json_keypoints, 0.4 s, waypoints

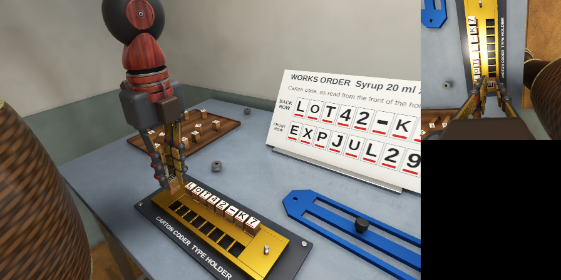R 282 -235 98, 0 0 -100, -91 41 0, 19. Base. Camera -24 -451 370, 81 33 -49, 32 -94 -9
{"arm": {"points": [281.6, -235.6, 218.0, 299.7, -243.4, 98.0, 263.9, -227.5, 98.0]}, "base": [0.0, 0.0, 0.000]}

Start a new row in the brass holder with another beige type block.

{"arm": {"points": [276.3, -236.7, 192.4, 290.2, -243.3, 72.3, 261.6, -230.6, 72.4]}, "base": [0.1, 0.0, 0.000]}
